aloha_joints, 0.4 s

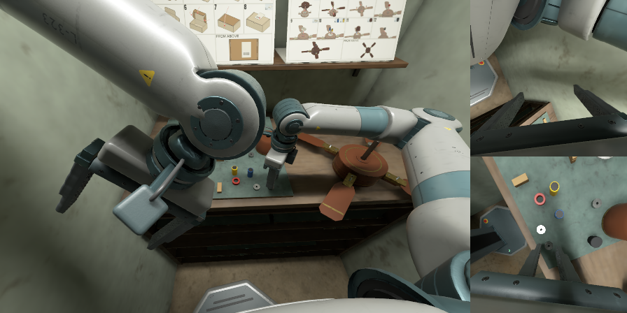R joints 78 49 -79 132 -95 96 34, 453 -213 65, 0 0 -100, 75 -66 0, 38. L joints 130 4 -96 136 -40 102 -79, 276 147 290, 2 71 -70, 30 67 68, 128. Torso joints 714. Base. Camera 133 -17 559, 67 -13 -73, -19 -98 0
[2.262, 0.069, -1.676, 2.368, -0.699, 1.772, -1.378, 1.00, 1.356, 0.849, -1.383, 2.305, -1.664, 1.683, 0.589, 0.30, 0.714, 0.000, 0.000, 0.000]

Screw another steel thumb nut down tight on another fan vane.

[2.262, 0.069, -1.676, 2.368, -0.699, 1.772, -1.378, 1.00, 1.293, 0.849, -1.415, 2.293, -1.749, 1.649, 0.575, 0.30, 0.714, 0.000, 0.000, 0.000]
